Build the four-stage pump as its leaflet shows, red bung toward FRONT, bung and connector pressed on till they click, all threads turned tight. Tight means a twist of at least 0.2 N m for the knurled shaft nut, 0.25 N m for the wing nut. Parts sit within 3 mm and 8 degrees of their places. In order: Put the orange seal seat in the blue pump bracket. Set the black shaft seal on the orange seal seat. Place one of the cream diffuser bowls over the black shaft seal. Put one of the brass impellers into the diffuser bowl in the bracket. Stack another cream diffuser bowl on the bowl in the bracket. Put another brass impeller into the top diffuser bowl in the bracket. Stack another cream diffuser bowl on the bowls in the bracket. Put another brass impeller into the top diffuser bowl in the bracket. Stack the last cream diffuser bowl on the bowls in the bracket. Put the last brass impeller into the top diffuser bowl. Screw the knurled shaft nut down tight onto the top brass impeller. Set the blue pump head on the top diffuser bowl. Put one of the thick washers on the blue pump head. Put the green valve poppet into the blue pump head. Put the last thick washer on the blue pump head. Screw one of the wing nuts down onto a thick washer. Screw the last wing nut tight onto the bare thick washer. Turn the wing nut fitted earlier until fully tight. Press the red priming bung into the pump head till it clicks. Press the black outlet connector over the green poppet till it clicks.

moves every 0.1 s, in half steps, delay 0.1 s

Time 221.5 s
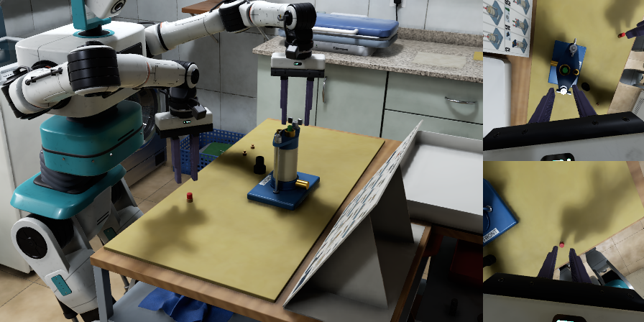C525 R467661566500600500407500463030e434573502 L536633591500600500400500502046e498577655

hold
L500500500500498500500
L500500500500500500460
L500500500500500500460
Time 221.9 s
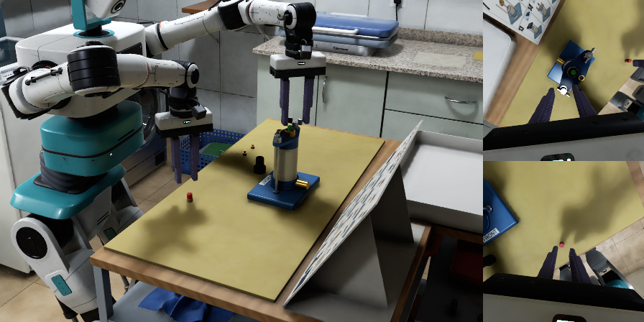C525 R467661566500600500407500463030e434573502 L536633591500600500403500475046e497575655

L500500500500500500460
L500500500500500500460
L498500500500500502477
hold
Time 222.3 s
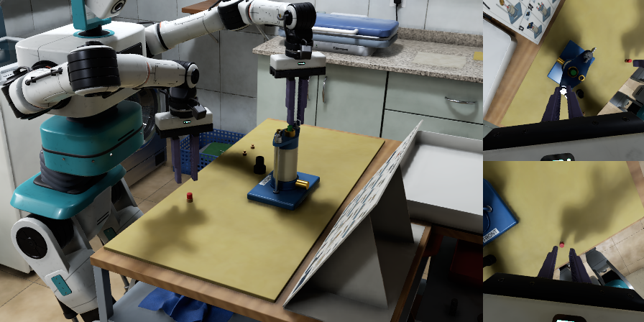C525 R467661566500600500407500463030e434573502 L536633591500600500403500475015e497575655

L500500500500508500500
L500500500500548500500
L500500500500588500500
L500500500500604500500
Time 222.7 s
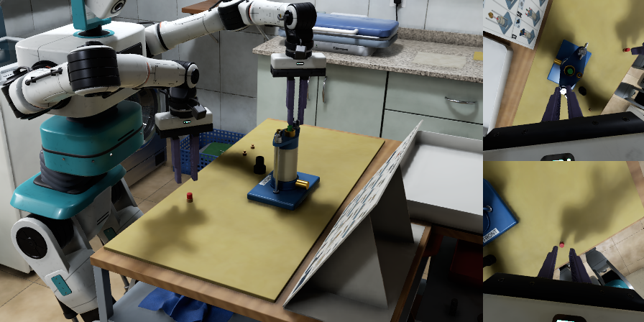C525 R467661566500600500407500463030e434573502 L536633591500600500400500500015e498576655

L500500500500608500500
L500500500500608500500
L500500500500608500500
L500500500500608500500
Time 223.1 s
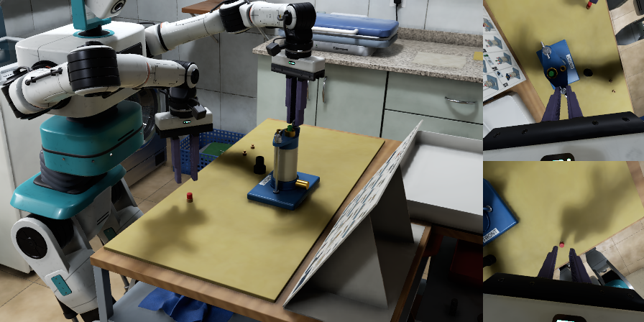C525 R467661566500600500407500463030e434573502 L535633591500600500432500574015e498578655

L502500500500608500500
L502500500500608500500
L502500498500608500500
L502500498500608500500
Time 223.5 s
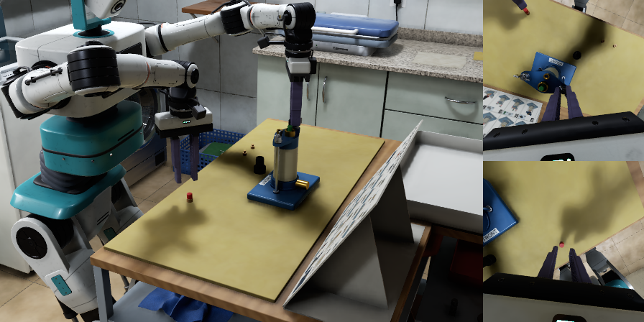C525 R467661567500600500407500463030e434573502 L535633591500600500510500600015e499580656

L502500498500608500500
L502500498500608500500
L502500498500608500500
L500500498500608500500
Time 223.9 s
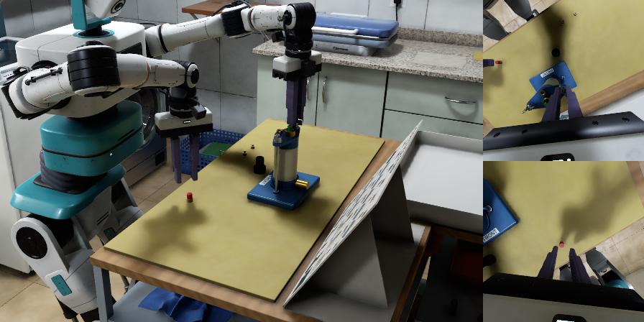C525 R467661567500600500407500463030e434573502 L535633592500600500574500568015e499581656

L500500498500608500500
L500500498500608500500
L500500498500608500500
L500500498500608502500
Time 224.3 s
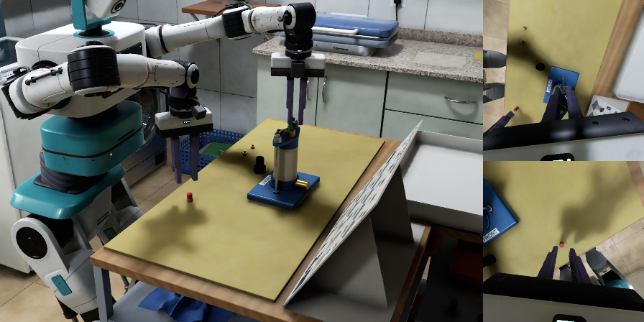C525 R467661567500600500407500463030e434573502 L536633592500600500598500481015e500582656

L500500498500608502500
L500500498500608500500
L498500498500608500500
L498500498500608500500
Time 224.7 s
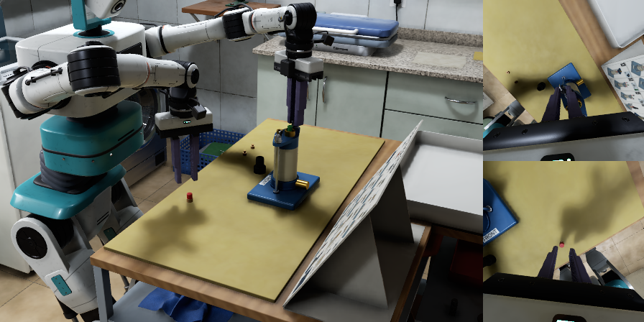C525 R467661566500600500407500463030e434573502 L536633592500600500560500420015e500584655

L498500498500608500500
L498500498500608500500
L498500498500610500500
L498500498500610500500
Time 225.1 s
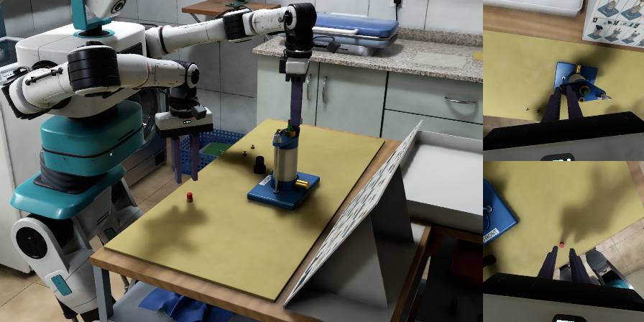C525 R467661566500600500407500463030e434573502 L536633591500600500481500402015e500584655

L498500500500600500531
L498500500500560500500
hold
hold
